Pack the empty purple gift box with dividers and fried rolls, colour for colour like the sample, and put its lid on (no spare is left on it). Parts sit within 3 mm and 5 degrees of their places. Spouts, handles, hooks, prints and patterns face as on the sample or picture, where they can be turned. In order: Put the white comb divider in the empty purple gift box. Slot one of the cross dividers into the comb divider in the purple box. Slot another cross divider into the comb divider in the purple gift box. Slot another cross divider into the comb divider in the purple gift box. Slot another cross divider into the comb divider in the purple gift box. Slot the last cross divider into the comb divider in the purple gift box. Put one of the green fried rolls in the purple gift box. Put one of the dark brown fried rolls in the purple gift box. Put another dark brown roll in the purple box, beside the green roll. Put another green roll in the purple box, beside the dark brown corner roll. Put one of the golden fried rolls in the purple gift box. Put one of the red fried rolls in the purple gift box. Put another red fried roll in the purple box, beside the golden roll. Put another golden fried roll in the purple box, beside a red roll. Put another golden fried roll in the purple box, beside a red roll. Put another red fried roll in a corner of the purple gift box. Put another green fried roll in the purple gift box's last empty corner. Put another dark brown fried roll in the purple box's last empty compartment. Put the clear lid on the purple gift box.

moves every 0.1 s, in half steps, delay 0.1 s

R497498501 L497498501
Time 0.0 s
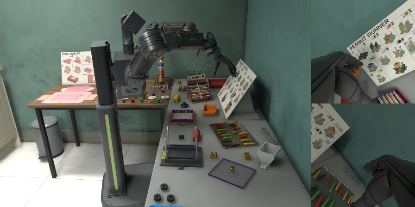C522 R581594562500600500599500512081t513490603i518589604m503590605r489590602l476588586e496544515 L578594687500600500401500488080t513510603i518411604m503410605r489410602l476412586e495554731

R497496501 L497496501
R497488501e502490501 L497488501e503490499
R497476501e502478501 L498478499e503478499
R498464499e502464501 L498466499e503464499
R498454499e502454501 L497454501e503456499
R497444501e502448501 L497444501e501450498
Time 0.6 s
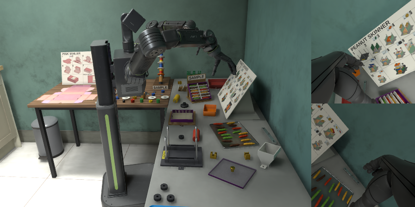C522 R581590562500600500599500512081t513490603i518589604m503590605r489590602l476588586e496539515 L579589687500600500401500488080t513510603i518411604m503410605r489410602l476412586e495549731

R497436501e501446503 L497436501e501446498
R497438501e501446503 L497438501e502446497
R497442501e501448503 L497442501e501448498
R497450501e503450502 L497450501e503452499
R497450501e503450502 L498450499e503452499
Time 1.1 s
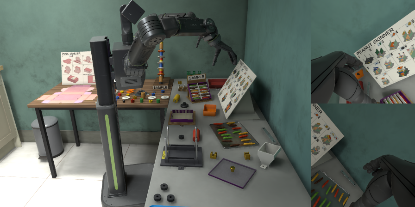C522 R581578562500600500599500512081t513490603i518589604m503590605r489590602l476588586e496530515 L578578687500600500401500488080t513510603i518411604m503410605r489410602l476412586e495539731

R498452499e503450502 L498452499e503452499
R498450499e502450501 L498450499e503450499
R498448499e502450501 L497448501e501450498
R497448501e502450501 L497448501e501450498
R497450501e503450502 L497450501e503452499
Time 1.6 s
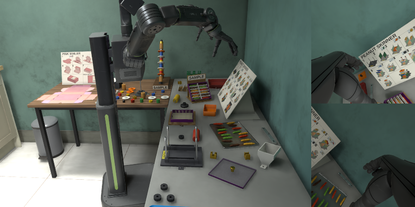C522 R581566562500600500599500512081t513490603i518589604m503590605r489590602l476588586e496516515 L579566687500600500401500488080t513510603i518411604m503410605r489410602l476412586e495526731

R497450501e503450502 L497450501e503452499
R497452501e503450502 L497452501e503452499
R497452501e502450501 L497452501e503452499
R497448501e502450501 L497448501e503450499
R497448501e502450501 L497448501e503450499
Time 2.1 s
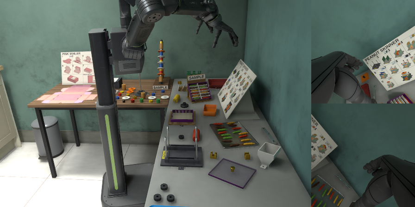C522 R581556562500600500599500512081t513490603i518589604m503590605r489590602l476588586e496508515 L579556687500600500401500488080t513510603i518411604m503410605r489410602l476412586e495517731

R497448501e502450501 L497448501e503450499
R497450501e502450501 L497450501e503450499
R498450499e502450501 L497450501e503450499
R498450499e502450501 L497450501e503450499
R496456500e503452499 L498456499e503452499
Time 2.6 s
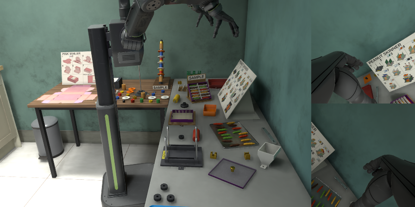C522 R581544562500600500599500512081t513490603i518589604m503590605r489590602l476588586e496494515 L579544687500600500401500488080t513510603i518411604m503410605r489410602l476412586e495504731

R496466500e504456500 L497466498e504458500
R497478501e504470500 L496480500e503472499
L497490501
R497496501
hold
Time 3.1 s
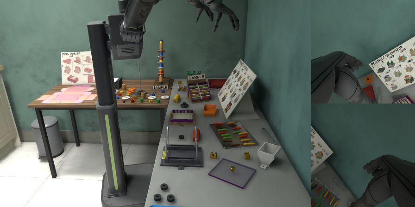C522 R581538562500600500599500512081t513490603i518589604m503590605r489590602l476588586e496489515 L578538687500600500401500488080t513510603i518411604m503410605r489410602l476412586e495498731

hold
hold
hold
Li501500500r500506501l500501500
Lm501500500r500528499l501515506
Li502500500r501552479l504541500
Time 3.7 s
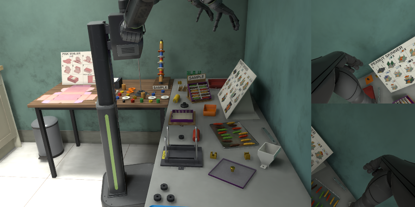C522 R581538562500600500599500512081t513490603i518589604m503590605r489590602l476588586e496489515 L579538687500600500401500488080t513510603i518411604m503410605r489414603l477414586e495498731

Lm502500500r502547457l506552478
Lr500525460l504536462
Lr500503477
Lr501499491l500500485
Ll501500496
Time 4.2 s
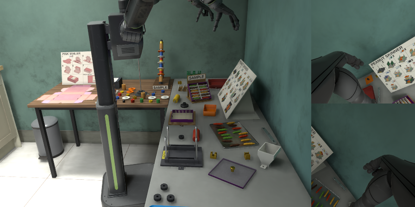C522 R581538562500600500599500512081t513490603i518589604m503590605r489590602l476588586e496489515 L579538687500600500401500488080t513511603i520411604m505410605r491466559l482467555e495498731

R497504498499500502500 L500504500501502498500t500495501i500508501m500505500l501500496
R492518493498498508500 L508516498504506493500t500490501i500513501m500511500
R485538485496496519500 L519536495509514489500t500489501i500513500m500512500
R478560478493494528500 L534556492513522482500t500487500i500511500m500512500
R473576471493492537500 L542572487515528477500t500488500i500512500m500512500
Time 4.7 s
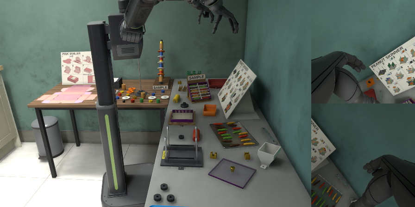C522 R579542561493600499599507514081t513490603i518589604m503590605r489590602l476588586e497489515 L581542687504600503400504493064t513500605i520425605m505422605r492466556l482467550e496499732

R470586467491490541500 L542580482516532475500t500488500i500512500m500512500
R468588466490490543500 L533584477515536477500t500488500i500512500m500512500e528536500
R467590468490490543500 L525582473514538478500t500489500i500512500m500512500
R467588468490490543500 L516582468513540480500t500490500i500510500m500512500
R467590468490490543500 L506580464513542485500t500490500i500506500m500505500
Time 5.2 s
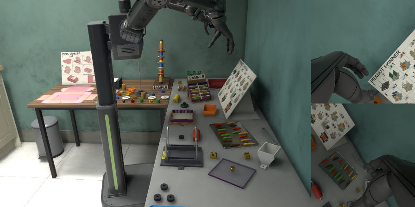C522 R572562553463592491590538519081t513490603i518589604m503590605r489590602l476588586e503494514 L590560682523597511404521520027t513482605i520444606m505441605r492466556l482467550e502507732

R467590468490490543500 L496580461512544486500t500496500i500503500m500506500
R467590468490492543500 L489580459509544489500t500496500
R470580472491492536500 L481580457508544491500t500498499i500502499m500503499e514542503
R476564477493494528500 L473578455507544492500t501492498i499504499m500504498r500500498l500500499
R484544484495496520500 L462576453506544494500t500498500i500499500m499500500r500500499l500500499
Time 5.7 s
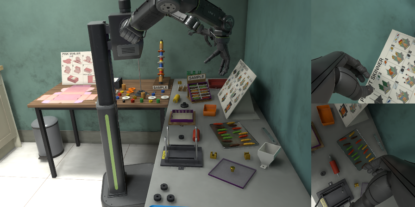C522 R565581546437576481573566521081t513490603i518589604m503590605r489590602l476588586e514501517 L590578673536593509418526551012t513474604i520449605m505449605r492466556l482467550e506517733

R489522491 L456574452504544497500i500499501m500499501l500500501
L454570451503546499500t499502501r500500501l500500501
L453560449498546499500
L452544446493544501500
L451524445485542503500
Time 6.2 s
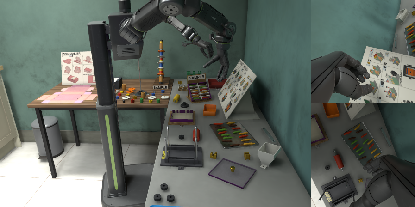C522 R563585544432571480568571521081t513490603i518589604m503590605r489590602l476588586e517503518 L581593662539592498441526577011t513473605i520449606m505448605r492466555l482467550e508525733

L451504445480540507500
L452488446476538510500
L450480449475536509500
L450476454475536509500
L451478461475538507500
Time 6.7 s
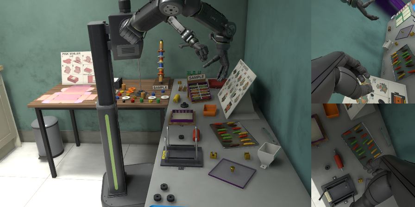C522 R563585544432571480568571521081t513490603i518589604m503590605r489590602l476588586e517503518 L570593649531591473464537586011t512473605i520449606m505448605r492466556l482467550e510524731

L456482476483542502500
L465490492490542497500e513478482
L476500510500542491500e510486487
L485510523508542486500e507494492
L489516535513540485500e505500496
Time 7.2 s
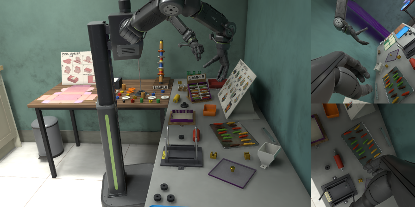C522 R563585544432571480568571521081t513490603i518589604m503590605r489590602l476588586e517503518 L562590645521588458492544589011t512473605i520449606m505448605r492466556l482467550e511519728

L490520543516540484500e503506499
L491524548518538485500e502508501
L490528554520538488500e501512503
L490530559524538490500e502512501
L487530564527536492500e501514503
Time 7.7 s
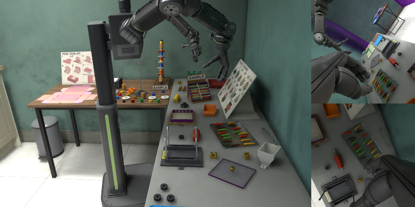C522 R563585544432571480568571521081t513490603i518589604m503590605r489590602l476588586e517503518 L560597657519591464528530591011t512473605i520449606m505448605r492466556l482467550e511521729

L487530568529536493500e501514503
L487530576530534496500e500516504
L487528580531534499500e501514503
L489528585533532502500e501516503
L490526588535530503500e501516503
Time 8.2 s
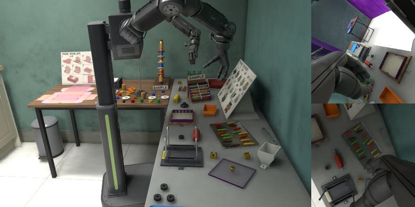C522 R563585544432571480568571521081t513490603i518589604m503590605r489590602l476588586e517503518 L558604674514597481552509585011t512473605i520449606m505448605r492466556l482467550e511524731

L490524591537528504500e501518503
L489522593538526505500e501520503
L489520585534524505500
L491514569528518504500
L492510546519512504500
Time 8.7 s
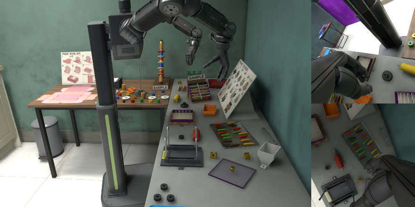C522 R563585544432571480568571521081t513490603i518589604m503590605r489590602l476588586e517503518 L556609692509600502566492574011t512473605i520449606m505448605r492466556l482467550e510527732

L496504523
hold
hold
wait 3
R496498500 L494498499
hold
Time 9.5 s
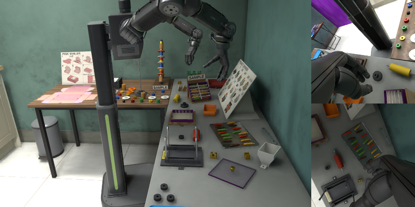C522 R563585544432571480568571521081t513490603i518589604m503590605r489590602l476588586e517503518 L555610697508599508569488571011t512473605i520449606m505448605r492466556l482467550e510527731

hold
hold
R497498501
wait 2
B503501493
B510503481
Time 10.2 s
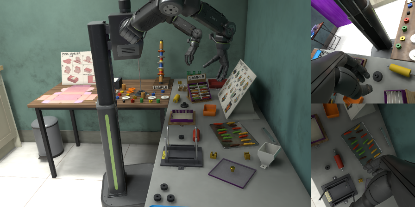C522 R563585544432571480568571521081t513490603i518589604m503590605r489590602l476588586e517503518 L555609697508599508569488571011t512473605i520449606m505448605r492466556l482467550e510527731

B517505465
B524506452
B530507441
B535508433
B537508428
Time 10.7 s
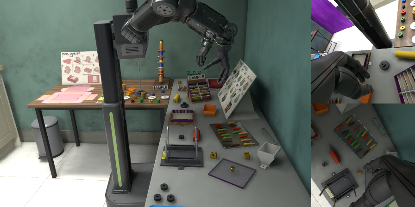C522 R560585529430571493570571508081t513490603i518589604m503590605r489590602l476588586e510503511 L581610680509599506581489557011t512473605i520449606m505448605r492466556l482467550e544527722

B537508426
B536508427
B534508432
B530507440
B524506451
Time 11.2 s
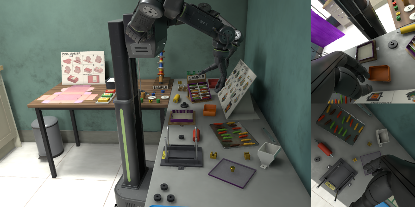C522 R551585508430571511570571490081t513490603i518589604m503590605r489590602l476588586e498503504 L610610649511599504593489534011t512473605i520449606m505448605r492466556l482467550e584527700

B518505464
B510503479
hold
hold
hold
